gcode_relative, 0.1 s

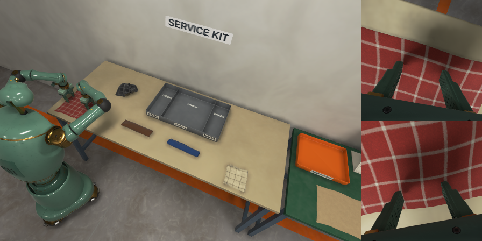R 524 -120 30, -1 -1 -100, 100 -2 -1, 62. L 531 81 31, 0 1 -100, 100 1 0, 60. Base. Camera -287 -1095 1287, 60 17 -78, 35 -93 7

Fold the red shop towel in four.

T1 G91 G1 X0.5 Y-0.6 Z-2.5
T2 G91 G1 X0.2 Y0.3 Z-2.0
